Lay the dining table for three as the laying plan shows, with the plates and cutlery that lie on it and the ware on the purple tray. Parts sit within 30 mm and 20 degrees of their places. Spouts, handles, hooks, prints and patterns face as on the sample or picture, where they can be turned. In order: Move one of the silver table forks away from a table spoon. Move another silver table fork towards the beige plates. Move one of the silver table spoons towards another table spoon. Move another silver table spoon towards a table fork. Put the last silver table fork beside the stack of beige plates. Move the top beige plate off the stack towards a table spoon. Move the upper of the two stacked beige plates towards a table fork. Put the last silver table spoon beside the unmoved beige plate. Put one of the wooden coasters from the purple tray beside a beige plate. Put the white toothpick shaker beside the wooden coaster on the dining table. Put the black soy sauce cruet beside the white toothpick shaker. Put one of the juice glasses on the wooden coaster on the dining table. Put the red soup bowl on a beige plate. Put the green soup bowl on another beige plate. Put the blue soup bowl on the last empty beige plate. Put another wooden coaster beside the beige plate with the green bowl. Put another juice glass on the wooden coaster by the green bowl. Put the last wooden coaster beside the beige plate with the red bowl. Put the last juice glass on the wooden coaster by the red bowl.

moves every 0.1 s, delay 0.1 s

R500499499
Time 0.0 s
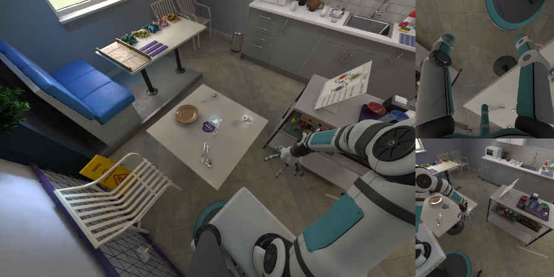C560 R605693321500600500432500573158t500410647i585472647m553573647r447573647l415472647e578546269 E548561

E493499
E475497
E449494
R500499498 E419490
E391487
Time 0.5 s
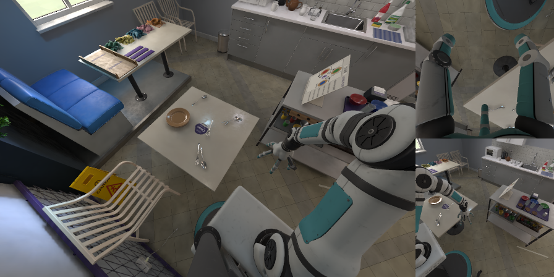C560 R593693334500600500423500564158t500410647i585472647m553573647r447573647l415472647e573546279 E540560

E367484
E350481
E338480
E334479
E337480
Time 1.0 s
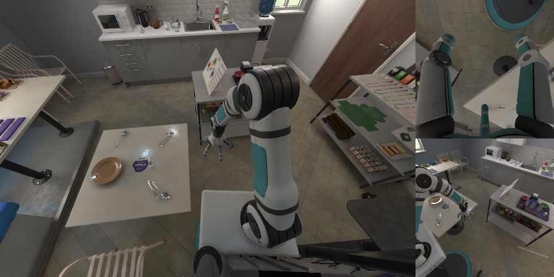C554 R499694370500600500400500493158t500410647i585472647m553573647r447573647l415472647e522548317 E496554

E347481
E364483
E387486
E416490
E447494
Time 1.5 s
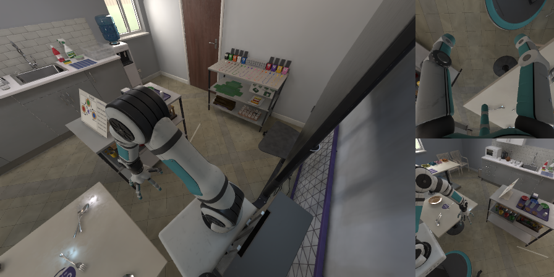C549 R410696336500600500429500430158t500410647i585472647m553573647r447573647l415472647e462549310 E456549

hold
hold
hold
hold
hold
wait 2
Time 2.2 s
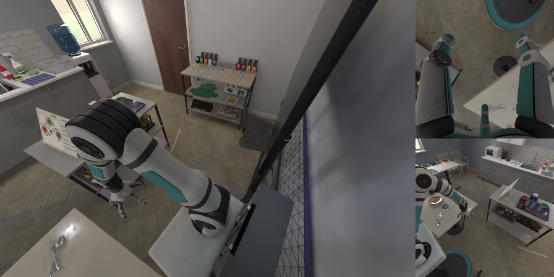C548 R392696318500600500443500418158t500410647i585472647m553573647r447573647l415472647e449550302 E445548

E512501
E537504
E571508
E602512
E623515
E629516
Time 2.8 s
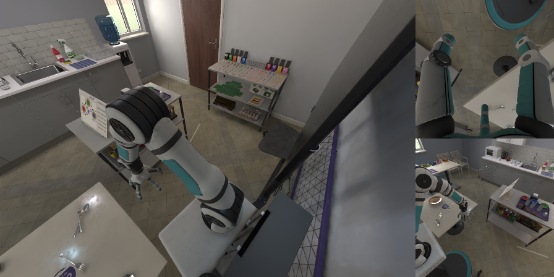C549 R410696336500600500429500430158t500410647i585472647m553573647r447573647l415472647e462549310 E456549

E620515
E595511
E560507
hold
hold
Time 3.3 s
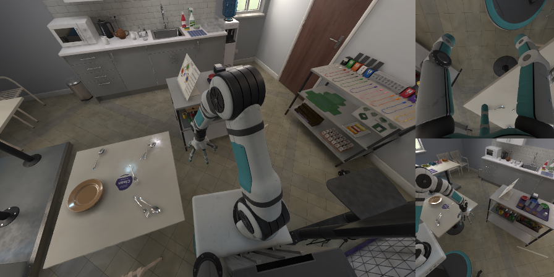C554 R490694370500600500401500487158t500410647i585472647m553573647r447573647l415472647e517548318 E493554

hold
hold
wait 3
Ri504499498l496499498
Ri512496494l488496494
Ri513496493l487496493
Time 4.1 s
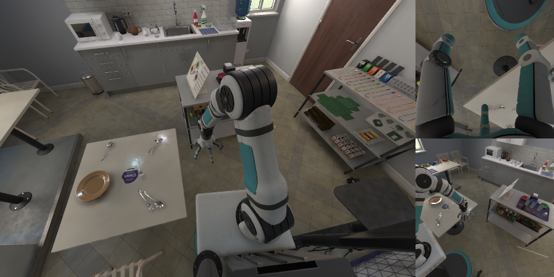C554 R496694370500600500400500491158t500410647i587472646m553573647r447573647l413472646e520548317 E495554

Ri517495490l483495490
Ri513496491l487496491
Ri512496491l488496491
Ri509497493l491497493
hold
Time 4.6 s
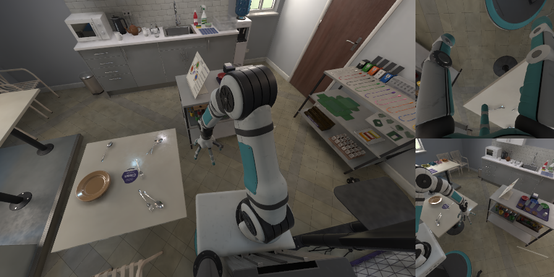C554 R496694370500600500400500491158t500410647i609465633m553573647r447573647l391465633e520548317 E495554

hold
hold
R501498499e501502497
Ri502499498l498499498e503505494
Re504507491
Re504508490
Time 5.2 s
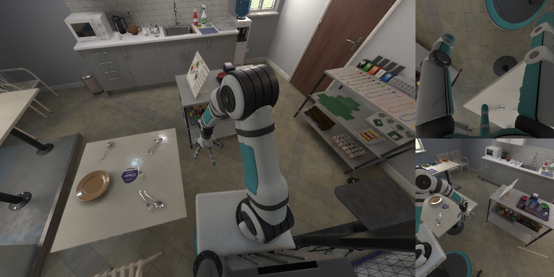C554 R496692370500600500400500491158t500410647i612464630m553573647r447573647l388464630e521547316 E495554

Ri500500499l500500499e505509489
Re505510488
Re505511488
Re505512488
Ri500500501l500500501e505512488
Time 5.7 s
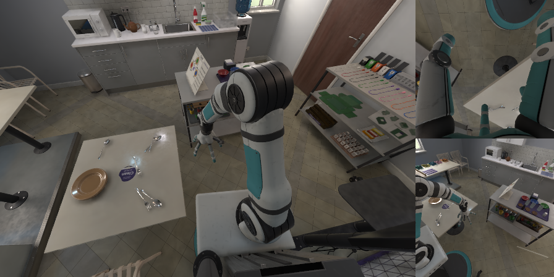C554 R496682370500600500400500491158t500410647i612464629m553573647r447573647l388464629e523542310 E495554

Re505512489
Ri500500501l500500501e504511491
R501500499e503509493
Re502507495
Ri501500499l499500499
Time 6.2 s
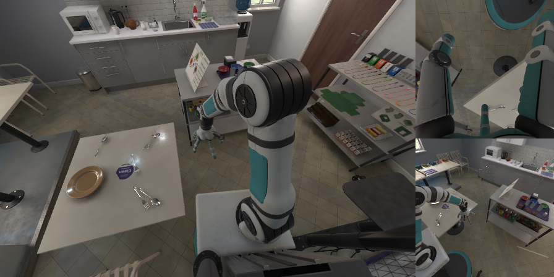C554 R496674370500600500400500491158t500410647i612463630m553573647r447573647l388463630e526539304 E495554

hold
hold
Ri502499498l498499498
hold
hold
R491503493500498500500t500503500m498498500r502498500
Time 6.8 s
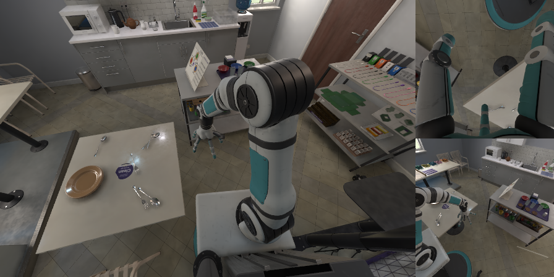C554 R496672370500600500400500491158t500410647i612464630m553573647r447573647l388464630e526538303 E495554

R480507486500496500500t500507500m496495500r504495500
R469510479500494500500t500509500m495493500r505493500
R463512474500492501500t500510500m494492500r506492500
R460513472500492501500t500509500m494491500r506491500
R459513472500492500500t500507500m494491500r506491500
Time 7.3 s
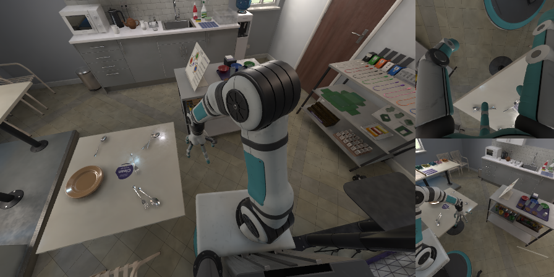C554 R483676362500600500402500482144t500420647i613463629m547565647r453565647l387463629e520539303 E495554

R459513473500492500500t500505500m494491500r506491500
R459513473500491501500t500505500m494491500r506491500
R459513472500491501500t500506500m494491500r506491500
R459513472500492501500t500507500m493491500r507491500
R459513473500492501500t500508500m493491500r507491500
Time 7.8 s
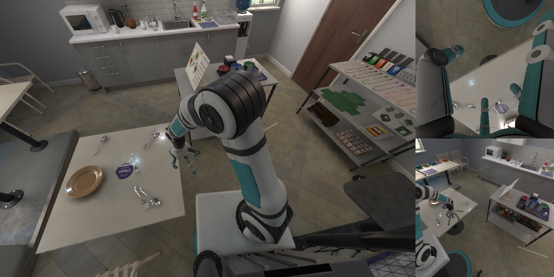C554 R460684347501600500406501466115t500431647i613463629m538551647r462551647l387463629e508544301 E495554

R459513473500492501500t500508500m493491500r507491500
R459513472500492501500t500508500m493491500r507491500
R460512472500491501500t500508500m493491500r507491500
R460512473499491501500t500509500m493491500r507491500
R459513473499492501500t500510500m493490500r507490500
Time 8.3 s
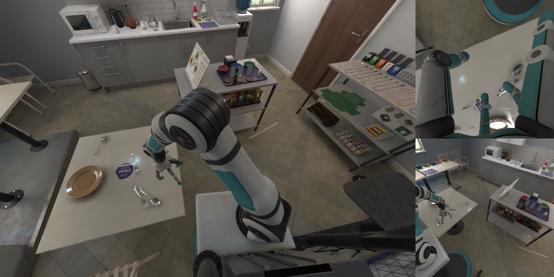C554 R439691333500600501411501454088t500442647i613463629m528539647r472539647l387463629e493551298 E495554

R459513473500492501500t500510500m493490500r507490500
R459513472500492501500t500511500m496494500r504494500
R459513472500492500500t500511499m497495499r503495499
R459513473500492500500t500511499m497496499r503496499
R460512474500492501500t500511500
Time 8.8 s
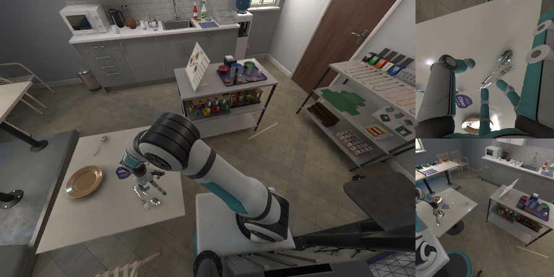C554 R416699318500600500420500440057t500458647i613463629m519527647r481527647l387463629e479562292 E495554

R462512475500492501500t500502499m498497499r502497499
R470509479500493501500t500509496i497501502m494491496r506491496l503501502
R479506485500495501500t500502500i500501500m500500501r500500501l500501500
R490502493t500502500m499499500r501499500
R498501498t500507498i500500499m496495498r504495498l500500499
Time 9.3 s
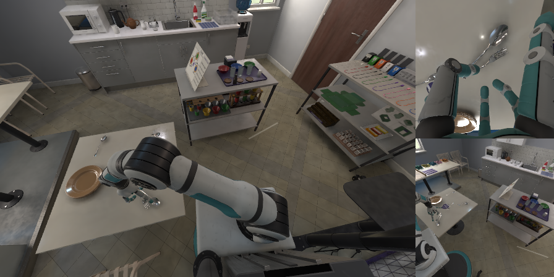C554 R396705305500600501430501429035t500472644i610464632m514519645r486519645l390464632e469573287 E495554

Rt500500501i503498497m502503501r498503501l497498497
R501499500i502499498l498499498
Ri504499496m504505502r496505502l496499496
Ri503499497l497499497
R501498500
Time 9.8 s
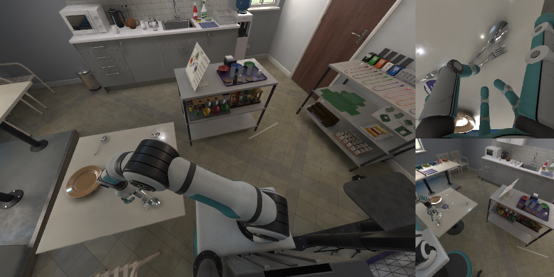C554 R395706304500600500430500429041t500471646i610464631m517523646r483523646l390464631e468574286 E495554

R502497500
hold
hold
hold
R504509495
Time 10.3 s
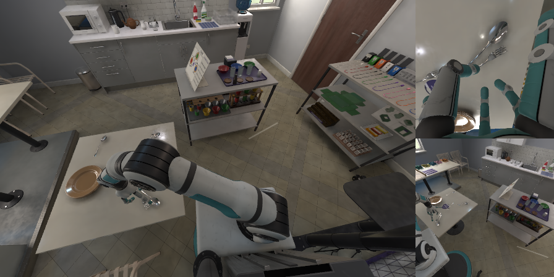C554 R395705305500600500430500429042t500471646i613463629m517523646r483523646l387463629e469573286 E495554

R508519490499500500500
R512529486
R513536484500499500500
R512538485
R509536489
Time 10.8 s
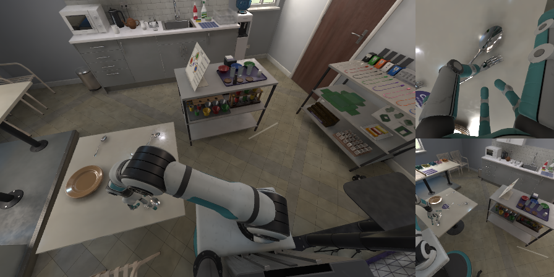C554 R400720298500600500431500428042t500471646i613463629m517523646r483523646l387463629e466578285 E495554

R505529495
R502521498
R501514500
R501510500
R502506500
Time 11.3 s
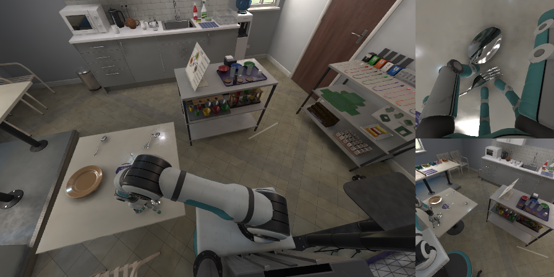C554 R401733296500600500430500428042t500471646i613463629m517523646r483523646l387463629e462588284 E495554

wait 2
Rt500502500m498498500r502498500
Rt500504500m497497500r503497500
hold
Rt500504501m497497501r502497501
Rt500504501m498497501r502497501
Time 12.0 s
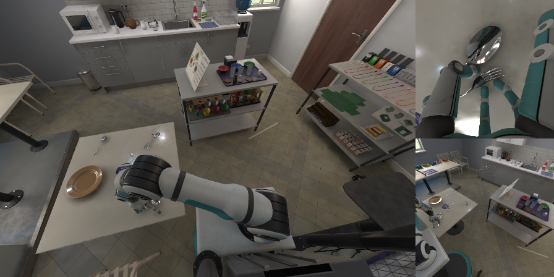C554 R401733297500600500430500428036t500474646i613463629m515521646r485521646l387463629e461589285 E495554

Rt500504500m497497500r502496500
Rt500505500m497496500r503496500
Rt500505500m497496500r503496500
Rt500504500m497496500r503496500
Rt500505500m497496500r503496500
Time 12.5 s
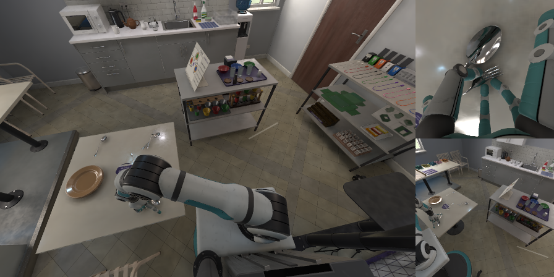C554 R401733297500600500430500428025t500480646i613463629m512517646r488516646l387463629e461589285 E495554

Rt500504500m497496500r503496500
Rt500504500m497496500r503496500
Rt500504500m497496500r503496500
Rt500499500m497496500r503495500
Rm497495500r503495500
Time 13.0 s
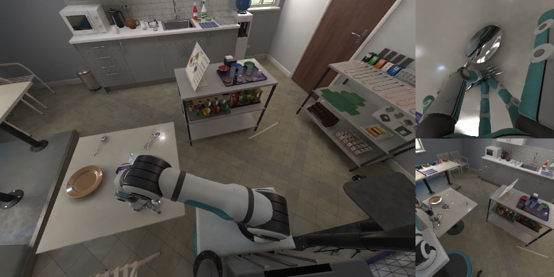C554 R401733297500600500430500428013t500485647i613463629m508512647r492512647l387463629e461589285 E495554

Rm496494499r503494499
Rm496495501r504493501
R503504500t500506497m497496497r505493499
Rt500514493i496501504m493492492r507492492l504501504
Rt500522487i494502505m488487487r510487486l506502505
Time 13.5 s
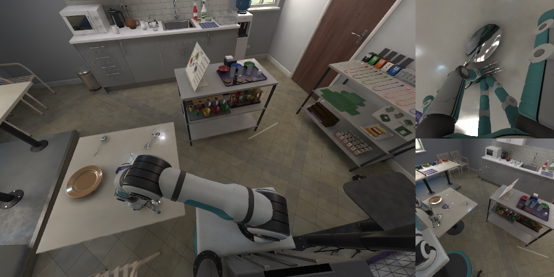C554 R400733296499600500430499428008t500481648i613463629m507506649r495506649l387463629e461588285 E495554

R503499500t500524485i494502505m486485486r510486485l506502505
R502489500i494502505m487484487r510485487l506502505
R501475500t500522486i494502505l506502505
R502462500i494502505l506502505
R501461499i494502504l506502504
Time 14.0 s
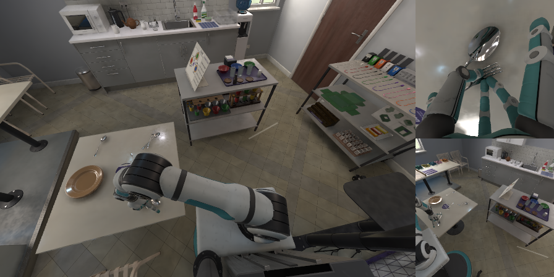C554 R402728296500600500430500428008t500483647i605466636m507508647r495507647l395466636e463584284 E495554

R501468499
R501480500
R501491500i495502503l505502503
R501498500
Ri495502503l505502503
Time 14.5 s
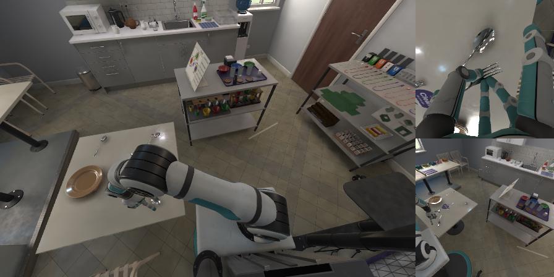C554 R401715296500600500430500428008t500483647i598468640m507508647r495507647l402468640e467575283 E495554

hold
R501493500
R501480500i498501501l502501501
R501472502500504500500
R501471505500510500500
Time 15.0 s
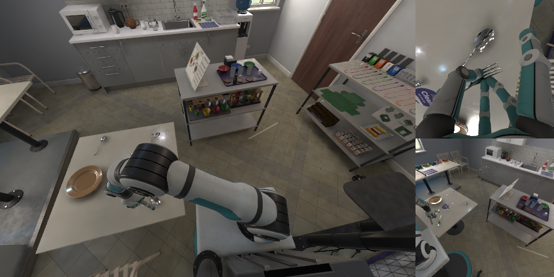C554 R401713296500600500430500428008t500483647i593470644m507508647r495507647l407470644e469572283 E495554

R501478509500515500500i498500501l502500501
R501489510500517500500
R502497510500518500500
R502499510500518500500
R502499510500518500500
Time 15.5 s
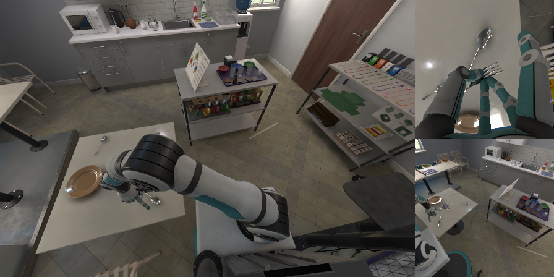C554 R402702301500600500414500449008t500483647i591470645m507508647r495507647l409470645e472567285 E495554

R502499510501518500500
R501499510501518500500
R501499510500518500500
R502499510500517501500
R502499511500517501500
